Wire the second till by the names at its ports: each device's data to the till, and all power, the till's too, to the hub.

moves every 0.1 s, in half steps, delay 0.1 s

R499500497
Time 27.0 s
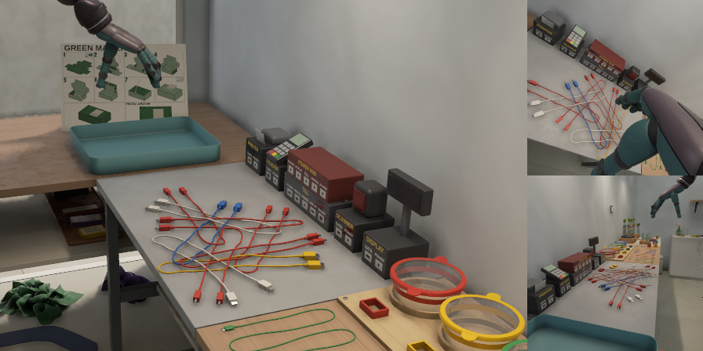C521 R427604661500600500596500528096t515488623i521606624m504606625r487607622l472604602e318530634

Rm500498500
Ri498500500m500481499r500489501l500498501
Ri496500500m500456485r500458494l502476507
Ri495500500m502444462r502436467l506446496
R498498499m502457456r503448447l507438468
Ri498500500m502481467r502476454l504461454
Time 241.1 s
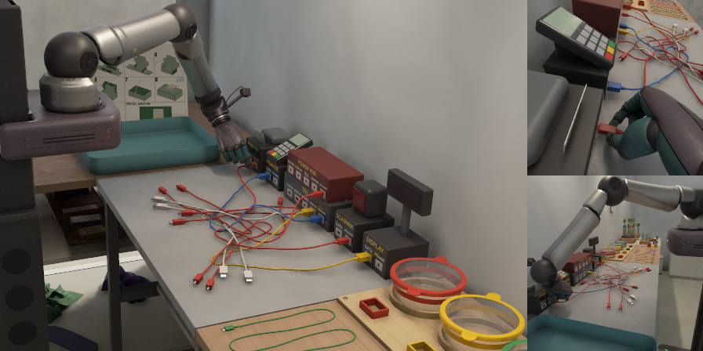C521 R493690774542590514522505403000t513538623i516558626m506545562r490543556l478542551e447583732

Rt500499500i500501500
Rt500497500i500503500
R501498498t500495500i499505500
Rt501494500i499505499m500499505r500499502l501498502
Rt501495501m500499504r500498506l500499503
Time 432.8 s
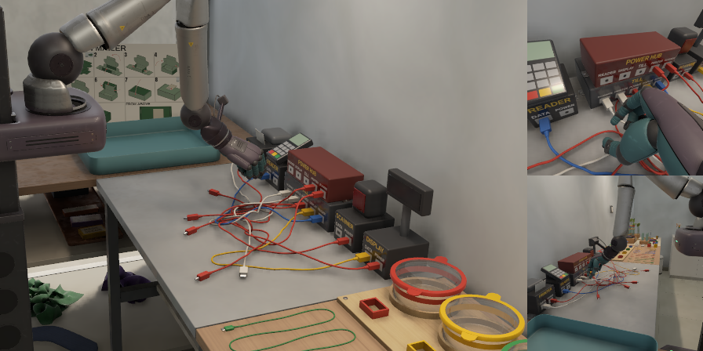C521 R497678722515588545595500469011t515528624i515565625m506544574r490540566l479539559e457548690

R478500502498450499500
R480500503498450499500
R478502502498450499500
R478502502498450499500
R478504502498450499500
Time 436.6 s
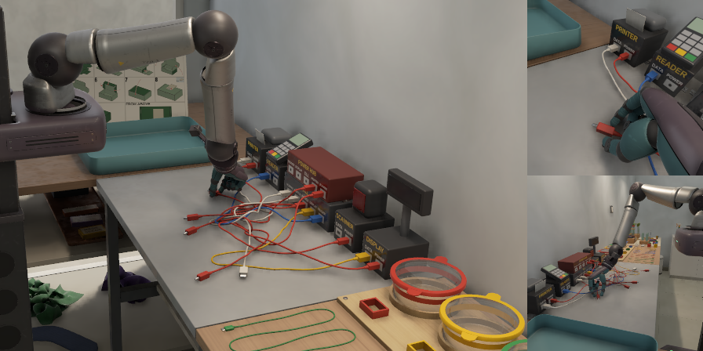C521 R474694730466591525559500581008t515530625i515562625m506544574r490540566l479539559e475573648

Rt499506499i500495500
Rt499506499i500495500
Rt499504499i500497499
Rt500508497i501493497m500500498r500500498l500501499
Rt500513496i502490496m500500497r500500497l500500497
hold
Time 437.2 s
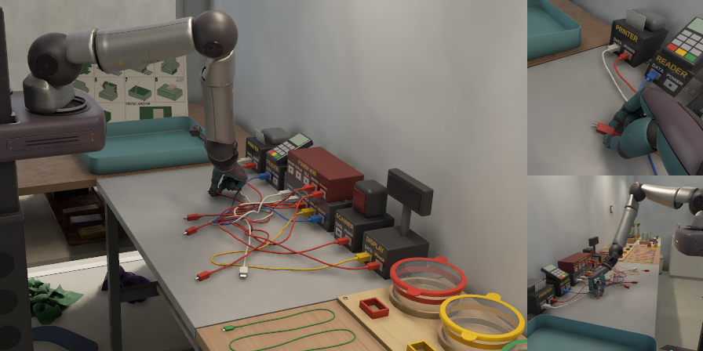C521 R474694730466591525559500581002t516534625i516558626m506544574r490540566l479539559e475573648

Rm500500497r500500497l501500497
Rm500500497r500500497l501501497
Rm500500497
Rm500500497r500500497l500500498
Rm500500497r500500497l500500498
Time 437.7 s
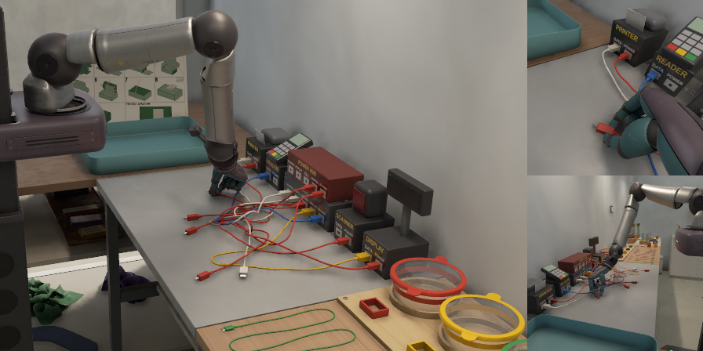C521 R474694730466591525559500581001t516535625i516558625m506544569r491540561l479540554e475574648

hold
R498498499t500513496i501488496m500500497r499501498l500501498
R498484499t501517494i503484494m500500497r499501498
R498468499
R504446495500508500500t501512496i502488496m500501498r500501498l500501499
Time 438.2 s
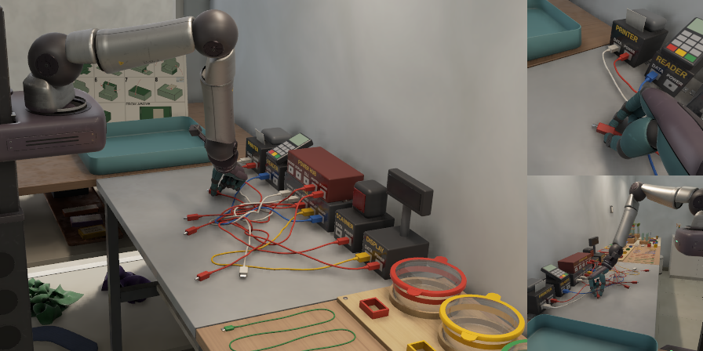C521 R474693730466591525559500581001t515535624i517558625m506544565r490541558l479541552e475573648

R508436490500516500500t501507498i500493497m500501498
R513444482500530500500m500501499r500502499
R518462477500538500500
R524478471500546500500
R529486470500548500500
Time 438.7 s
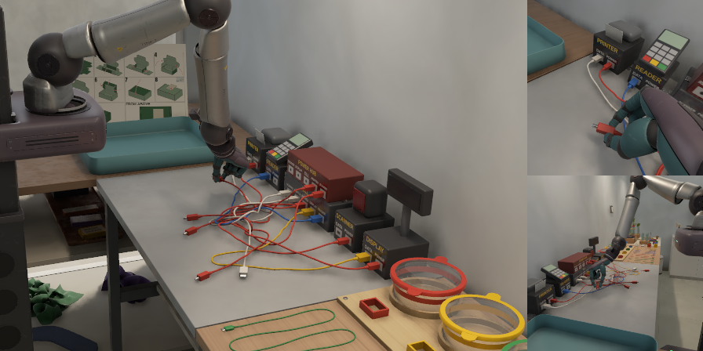C521 R477683727470590531572500569002t515535624i516559625m506545563r490543556l478541551e471559652

R529488468501548498500
R527488468499548497500
R527488470498548499500
R527488470498548499500
R526488471500548500500
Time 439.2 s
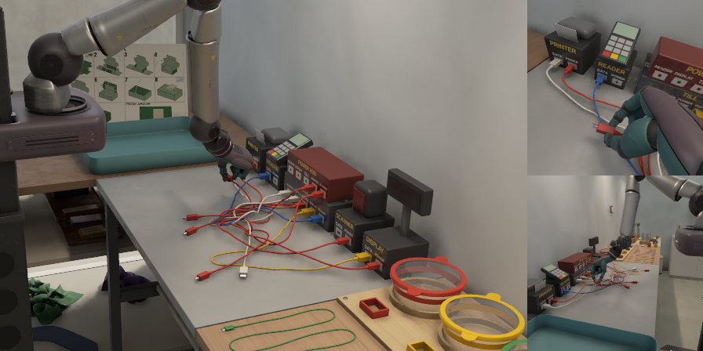C521 R483681721483591539592500540002t515535624i516559625m506545563r490543556l478541551e467551663

R524488471500548500500
R524488471500548500500
R524488471500548500500
R524488471500548500500
R525488473498548499500
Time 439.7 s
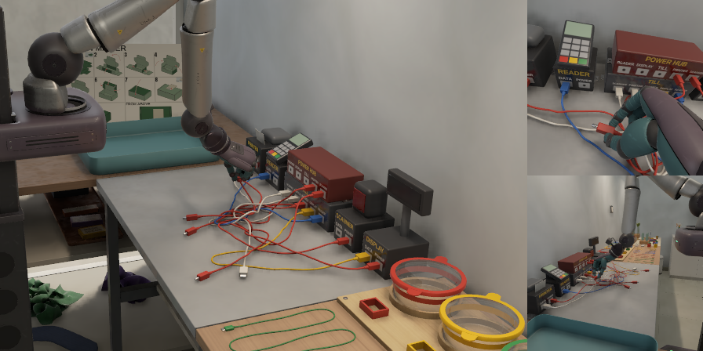C521 R489678716497590543600500506002t515535624i516559625m506545563r490543556l478541551e464548671

R525488473498548499500
R525488473498548499500
R525488473500548500500
R526488471500548500500
R525488473500548500500
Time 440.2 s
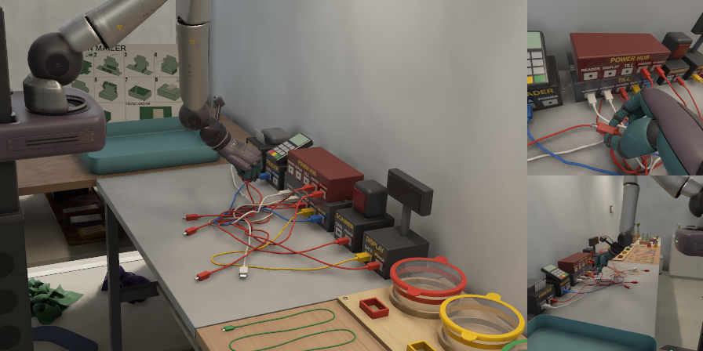C521 R496676710512591541596500471002t516535624i516559625m506545563r490543556l478541551e460545679

R525488473500550500500
R525488473500550500500
R525488473500548500500
R525488473498548499500
R525488473498548499500
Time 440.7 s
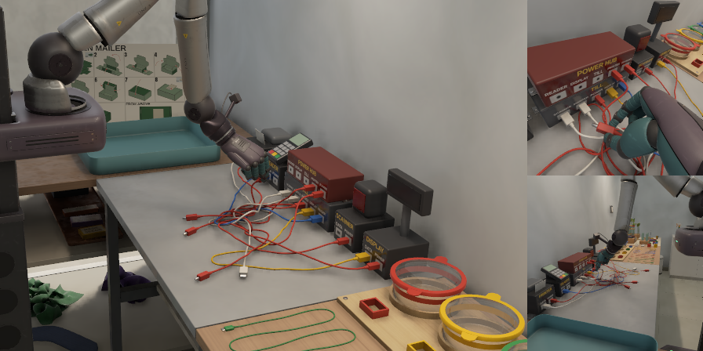C521 R502674705525590534580500440002t516535624i516559625m506545563r490543556l478541551e455543686

R525488475500548500500
R525488475500548500500
R527488474500548500500
R529490475500548500500
R539496483500542500500
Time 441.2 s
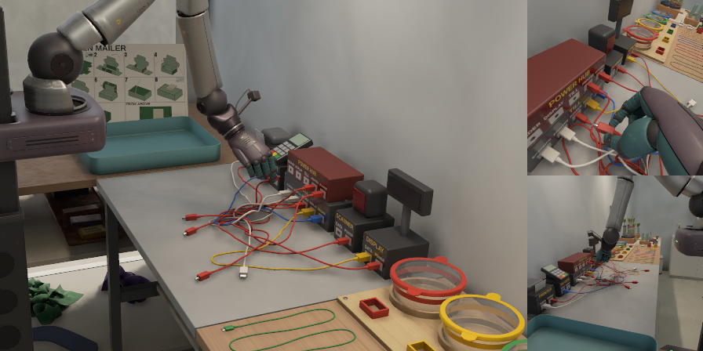C521 R508671699536590523554500416002t516535624i516559625m506545563r490543556l478541551e453542691

R546502492500536500500
R550510504
R543512510499512502500t502508498
R529510509500504500500
hold
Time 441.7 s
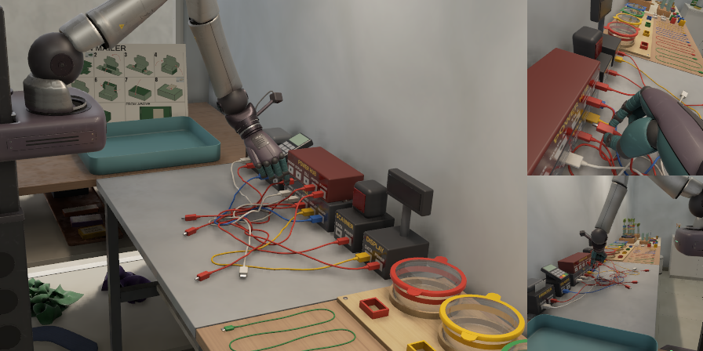C521 R518673699539591516537500407002t517535625i516559625m506545563r490543556l478541551e456547691

hold
hold
R504498500499496502500
R510498502498494506500
R513498505497490507500
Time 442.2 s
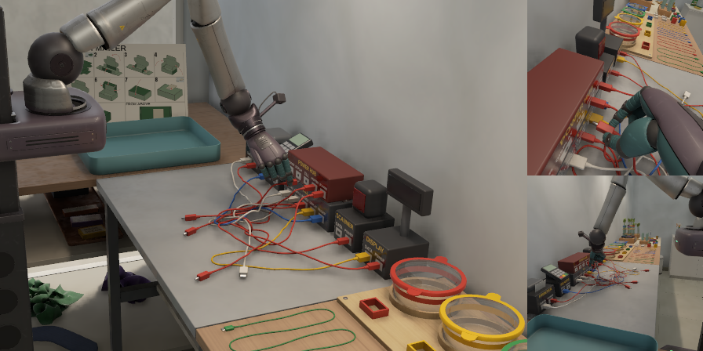C521 R519673699539591516537500407002t517535625i516559625m506545563r490543556l478541551e457549691

R515500506497490507500
R517500506498492506500
R519500507499494504500t499508498
R519498507
R515498506
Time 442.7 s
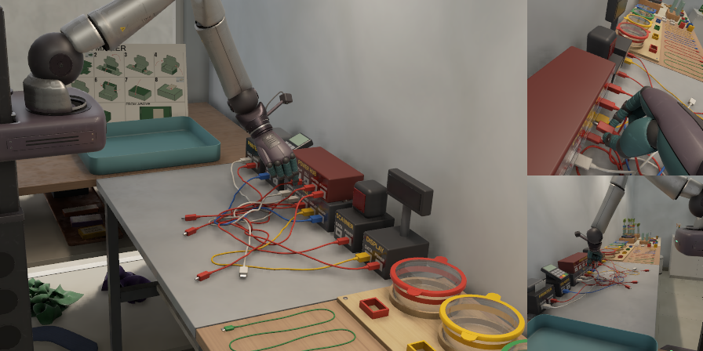C521 R523673701534593516543500410002t517535625i516559625m506545563r490543556l478541551e459549689

R509498504
R506498502
Rt502510497i501490497
Rt502511496i501489496
Rt503513496i502487496
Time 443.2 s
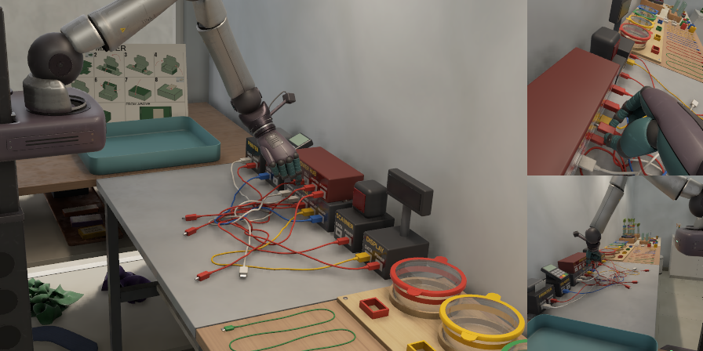C521 R524673702534593516543500410002t515535625i516559625m506545563r490543556l478541551e459550689

Rt503514495i503485495
R502498501503502499500t504524490i505477490
R505496504505508498500t505534483i507467482
R509496505507510498500t505534483
R510496506i507466481
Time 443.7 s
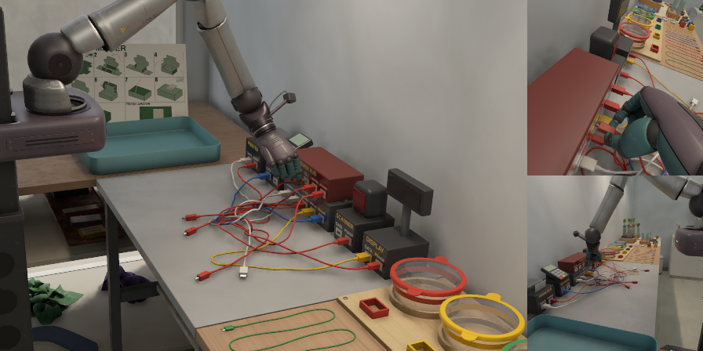C521 R524673702534592516541501409000t515537624i516558625m506545563r490543556l478541551e460550688

R512498507
R512498507
R512498507
hold
hold
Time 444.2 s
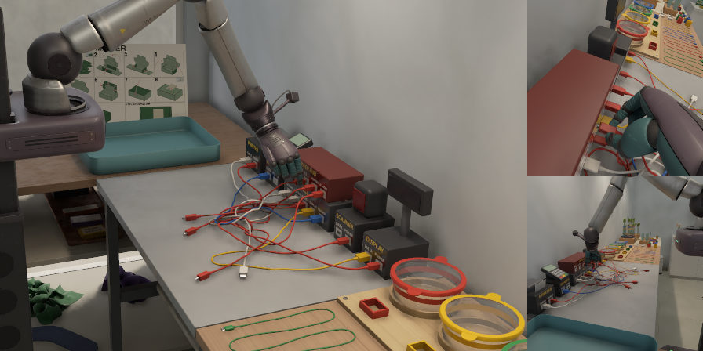C521 R526673702534592517538502408000t513537624i516558625m506545563r490543556l478541551e460551688

hold
R510496508501508503500
R510496508502518505500
R509498510504522501500t509532484
R507502509506520496500
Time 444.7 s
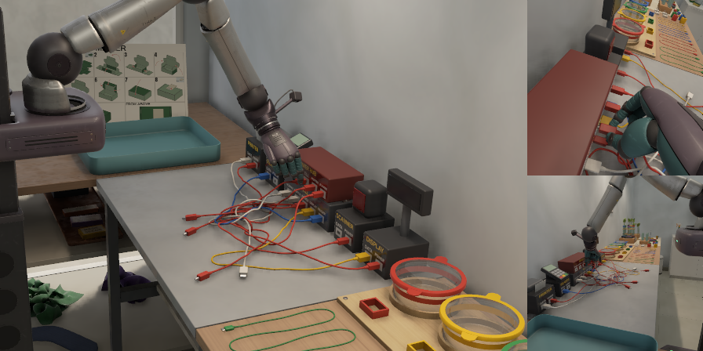C521 R526673703534593515532503405000t513537624i516558625m506545563r490543556l478541551e461552687

R504504506506508485500
R506504502508496479500
R508500501504484491500
R511496500500482506500
R514492503495492518500
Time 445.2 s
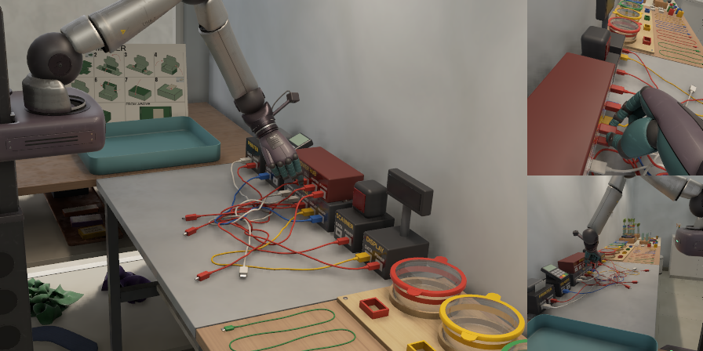C521 R526673703540590517531504405000t513538624i516558625m506545563r490543556l478541551e460553690

R512490507495504519500
R512494509499510508500t510532483
R509496510502510494500
R510498508504502489500
R510498508504496491500
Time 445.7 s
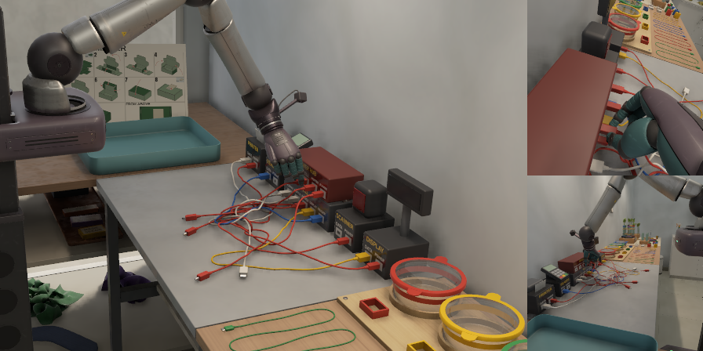C521 R527673703533593514528504404000t512538623i516559625m506545563r490543556l478541551e462553687

Rt511532484i507466481
hold
hold
R506498502t512537480i509461476
R501498498t510532484i507466481
Rt503512496i502487496
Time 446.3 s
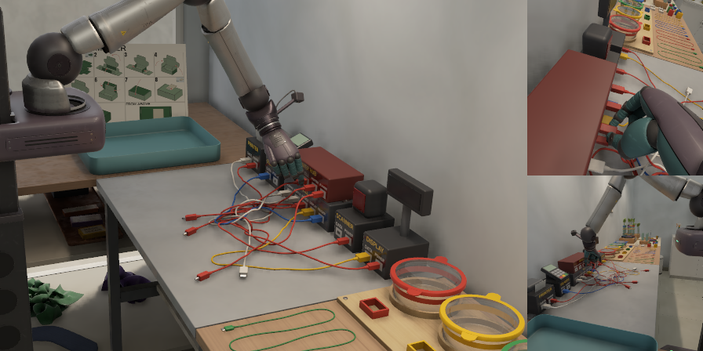C521 R527673703535592515530504405000t513538623i516559625m506545563r490543556l478541551e461553688

Rt499499500i500501500
Rt499497500i499503500
Rt500495500i499505500
Rt502493500i499505499m500498503r500499502l500500503
Rt503494501i500504500m500499503r500498506l500499503
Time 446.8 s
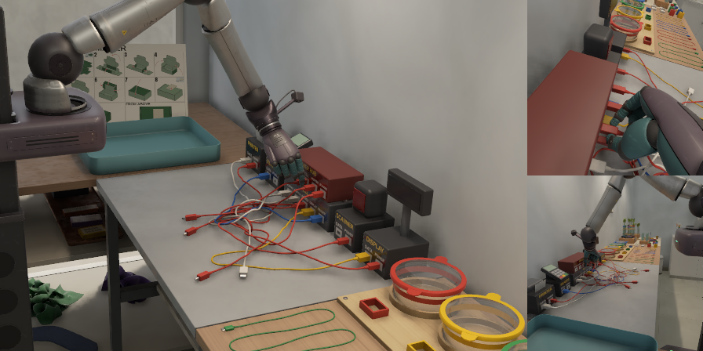C521 R527673703536592516531505405004t512535624i515562626m506545563r490543556l478541551e461552688

Rt502497501i500501500m500499507r500499504l501498506
R497496497i500499500m500500504r500499503l500499504
R490486494494500498500r500500502l500500503
R480472490491502496500m500500502l500500502
R460456480493504497500i500499500r500500502
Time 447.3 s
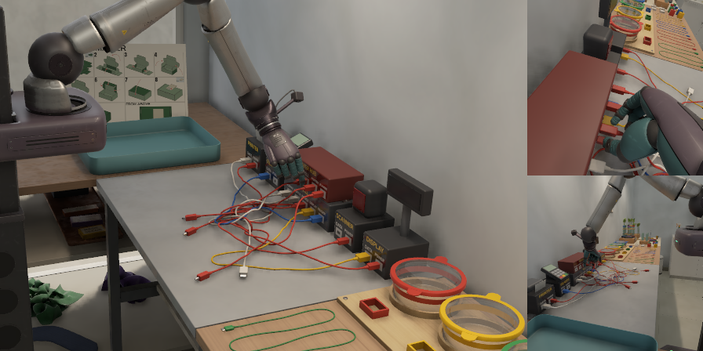C521 R527673703536592515531504405010t514529625i515565625m507544569r490541562l478540557e461552688

R447452471496510499500t501500500m500500502r500500502
R444464461498522499500m500500502r500500502l500500501
R450484457500534500500m500500502r500500502
R457502456500544500500m500500502
R462508455500548500500t500499500i500501500m499500502
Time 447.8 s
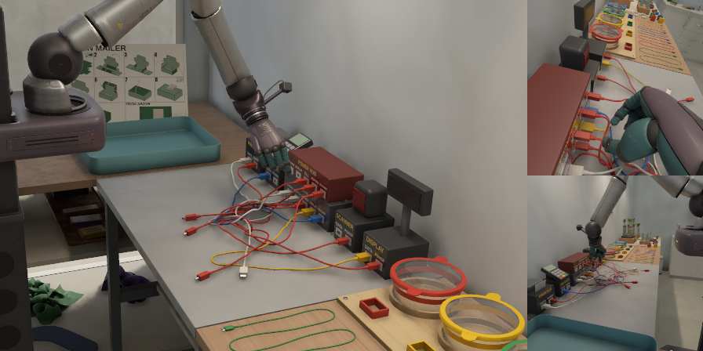C521 R517665697539592508520500402010t515529625i515565625m507543572r490541565l478540559e456544687

R463512456500548500500r500499501l501499501
R463510456500548500500
R465510457500548500500m500500501
R465512457500550500500
R465512457500550500500
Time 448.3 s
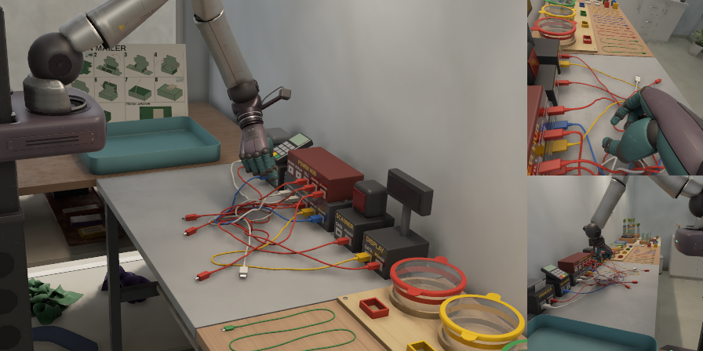C521 R510667687540592495486500401011t515528625i515565625m506543574r490540566l479539560e458546686

R465512457500548500500
R465510457500548500500e512514492
R465512457500548500500e512514490
R465512457498548499500e514516486
R465512457498548499500
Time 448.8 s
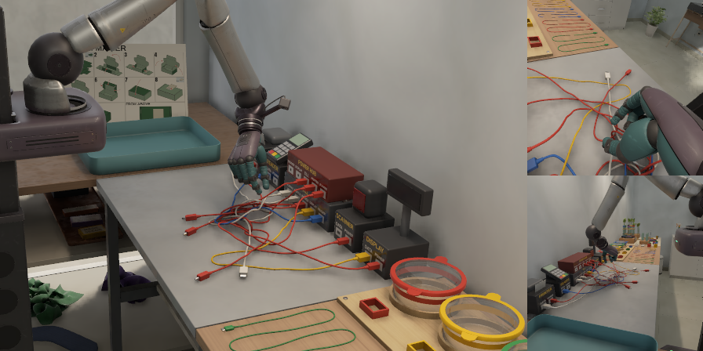C521 R502670678535592481452500412011t515529625i515566625m506543574r490540566l479539560e461549684

R466510455500548500500
R466510455500550500500
R466512455500550500500
R468512455500548500500
R468512455500548500500
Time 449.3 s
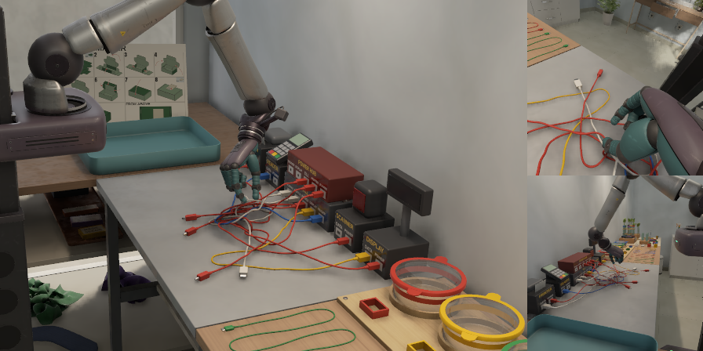C521 R495673668527591469424500435011t515529625i515566625m506543574r490540566l479539560e464552678

R468510455500548500500e519514451
R466510455500548500500e519514439
R468512455500548500500e521518424
R468512455500548500500e520520409
R468512455500548500500e516522401
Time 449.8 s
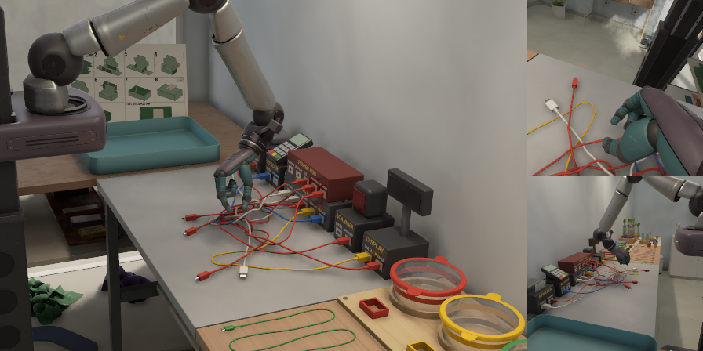C521 R488675659515591462406500465011t515529625i515566625m506543574r490540566l479539560e468554667

R466510455500548500500e511522404
R466512455500550500500e505522403
R466510455500550500500e500522406
R468512455500548500500e494522399
R468512455500548500500e488528391
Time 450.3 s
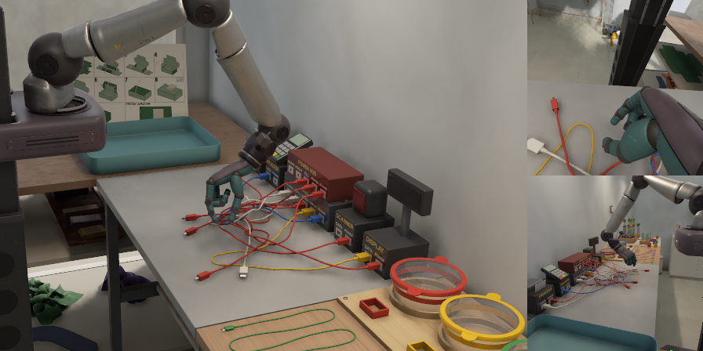C521 R481678649500591459400500501011t515529625i515566625m506543574r490540566l479539560e470559647

R467512453500548500500e483526395
R467510453500548500500e476526394
R467510453500548500500e472524401
R468510455500548500500e466528399
R466512455499548502500e461524406
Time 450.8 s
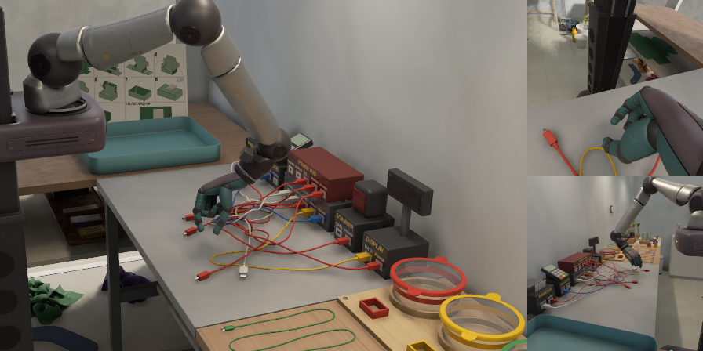C521 R474680640486591461406500535011t515529625i515566625m506543574r490540566l479539560e466564625

R468510455499548502500e456526408
R469510458500544500500e454526414
R475508465500536500500e459516433
R480506475500526500500e470510454
R488504487500516500500
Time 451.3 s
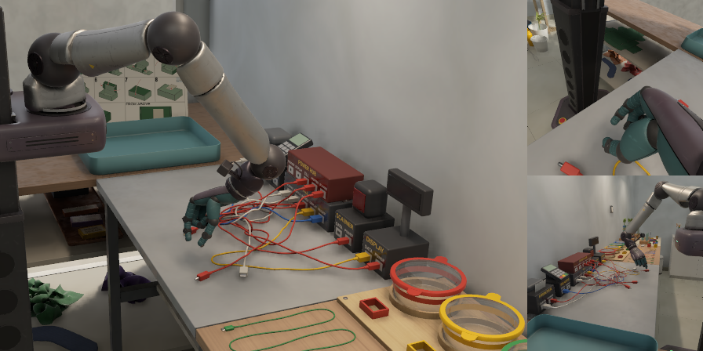C521 R467683631473591468423500564011t515529625i515566625m506543574r490540566l479539560e457569606

hold
hold
R498498499
hold
hold
B503496500
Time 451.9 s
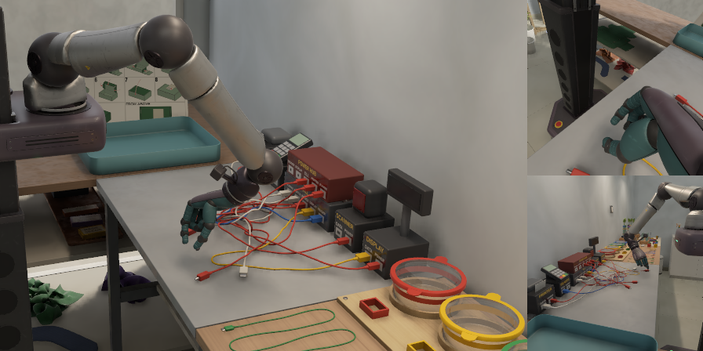C521 R466683629471591470427500569011t515529625i515566625m506543574r490540566l479539560e455569603

B509486500
B517473500
B521466500
B520468500
B513479500
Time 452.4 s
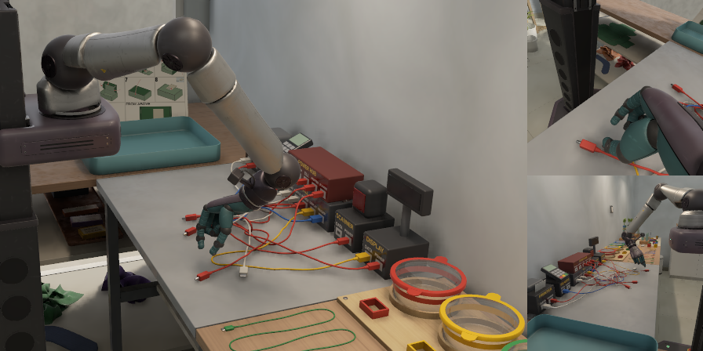C521 R477683622471591470427500569011t515529625i515566625m506543574r490540566l479539560e465569597

hold
hold
hold
hold
hold
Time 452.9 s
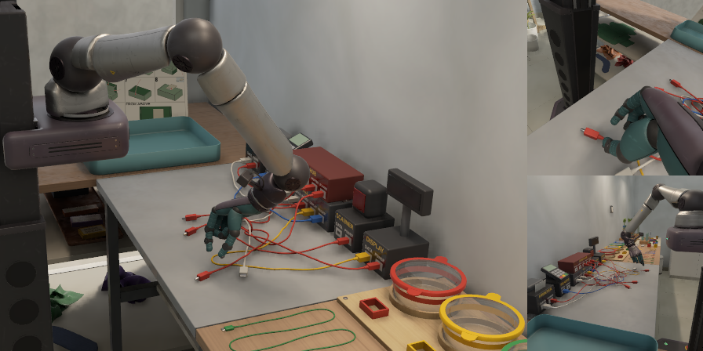C521 R480683620471591470427500569011t515529625i515566625m506543574r490540566l479539560e470569594

hold
hold
hold
R490512494
R479526488
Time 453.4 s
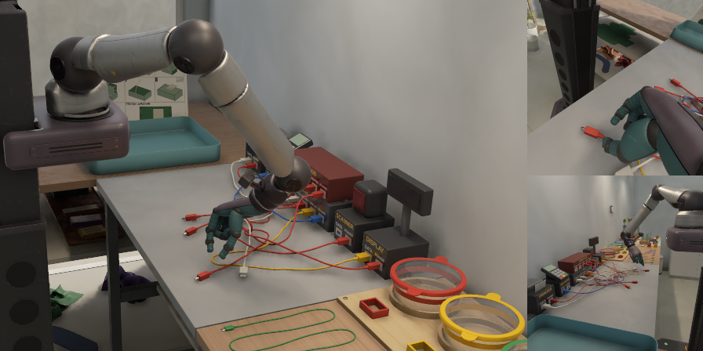C521 R480683620471591470427500569011t515529625i515566625m506543574r490540566l479539560e470569594

R472542483
R471548480498502499500
R478548485
R485538490
R491524496
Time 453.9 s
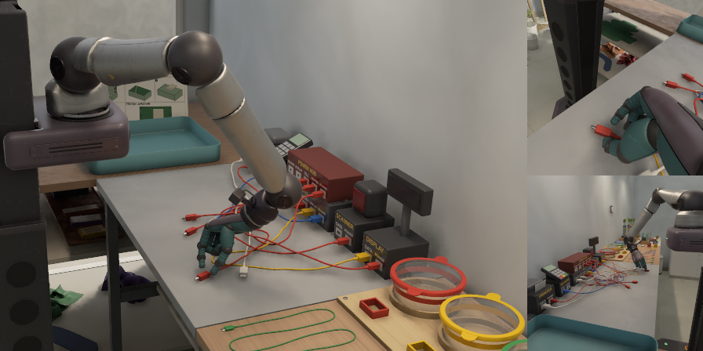C521 R476692616471591469428500569011t515529625i515566625m506543574r490540566l479539560e470574592

hold
hold
R497500501
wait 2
Rt500506500i500495500
hold
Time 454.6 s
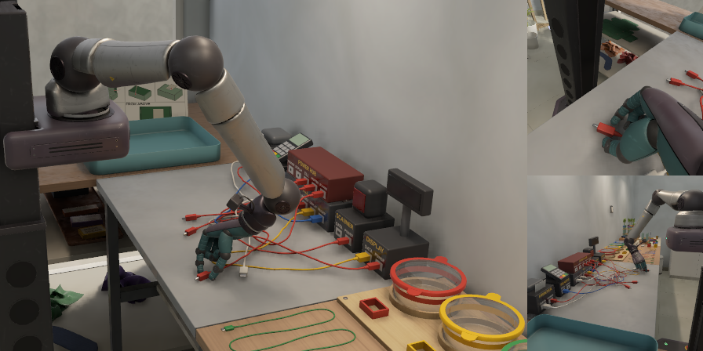C521 R475694616471591469428500569011t515528625i515566625m506543574r490540566l479539560e470576591

Ri500495500
Rt499506500i500495500
Rt499505500i500495500
Rt499506500i501495500
Rt500505498i501496498
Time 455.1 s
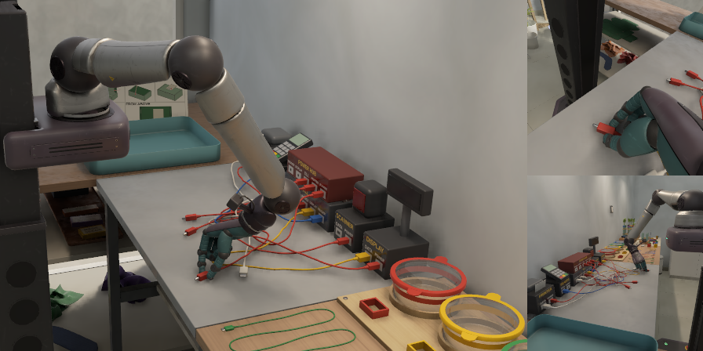C521 R475694616471591469428501569002t516534625i516559626m506543574r490540566l479539560e470576591

Rt500509497i502492497m500500498r500501498l500501498
Rt500512495i502489496m500500497r500500497l501500497
Rt500511496i501491497
Rt499507498i500494498m500500497r500500497l501500497
Rt500504499i500495499m500500497r500500497
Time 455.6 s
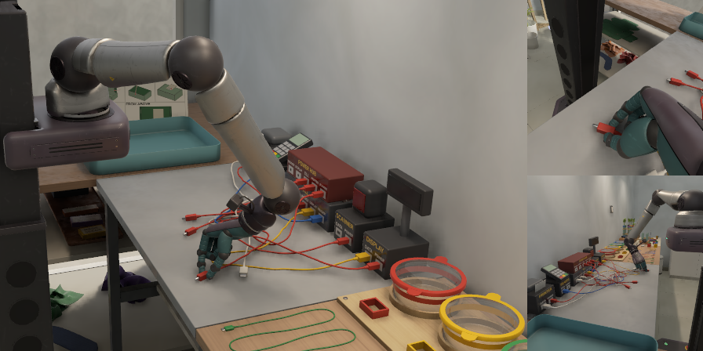C521 R475694616471591469428500569001t516536624i516559626m506543572r490540563l479539557e470576591

Rm500500497l500500498
Rm500500497r500501498l500501498
Ri501495498
hold
R500498500t500507498i501494498
R499484502500498500500t500508498i501492498m500500498r499501499
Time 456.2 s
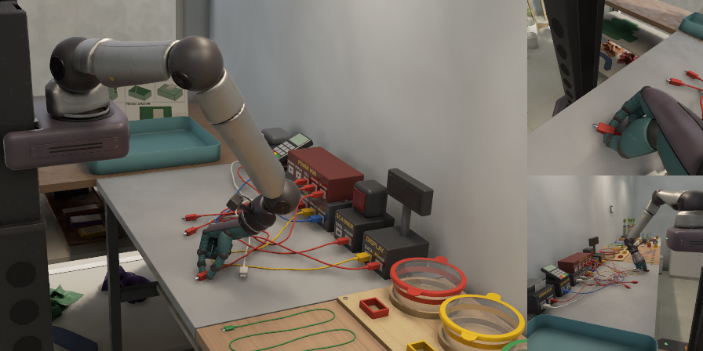C521 R475694616471591469428500569001t516535625i516559626m506544568r490541560l479540554e470576591

R500466506500494500500m500501498r499501498l500501499
R502444518500484500500m500501498l500501498
R505430532500472500500t501508497i501492497m500501498r500501498
R506436545500462500500l500500499
R506450552500458500500r500501499
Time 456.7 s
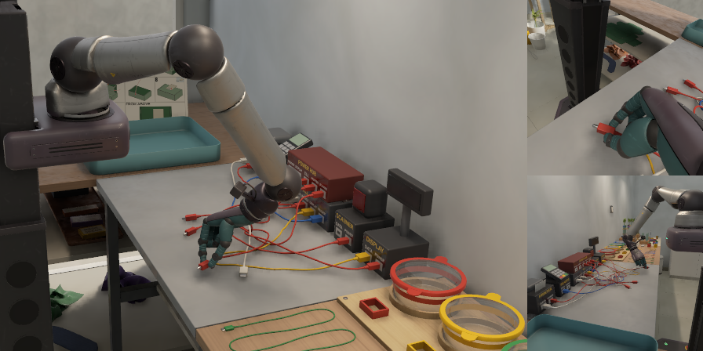C521 R476687618473591467423500564002t516535625i516559626m506545565r490542558l479541552e470570594

R506466556500456500500
R506476556500454500500
R506480558500454500500
R506480558500454500500
R504480557500454500500
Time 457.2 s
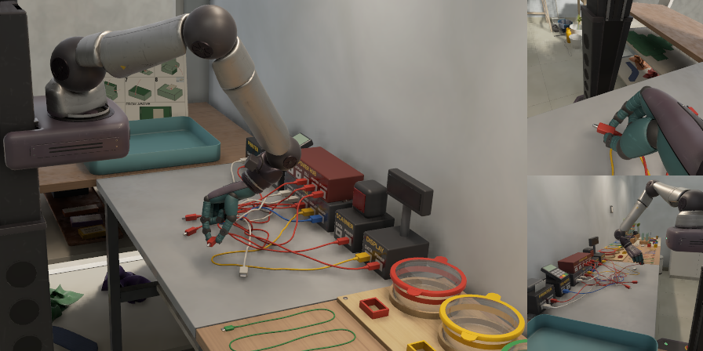C521 R478679629485591461407500536002t516535624i516559625m506545564r490543557l478541552e476564605

R504482557500454500500
R504482555500454500500
R506482556500454500500
R506480556500454500500
R506480556500454500500
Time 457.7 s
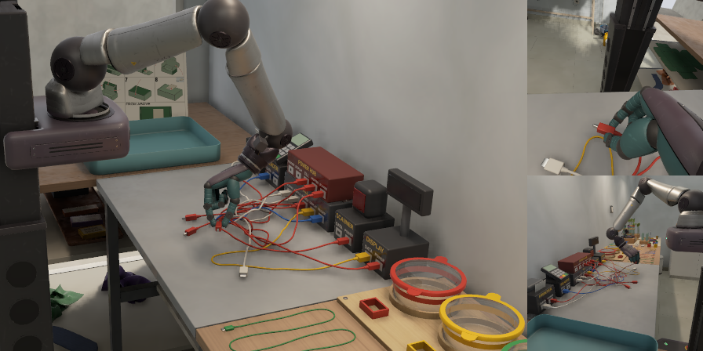C521 R480675641499591458400500503002t516535624i516559625m506545564r490543557l478541552e481561619

R504480555500454500500
R505482553500454500500
R504482555500454500500
R506482556500452500500e509498555
R506486556500454500500e507500559
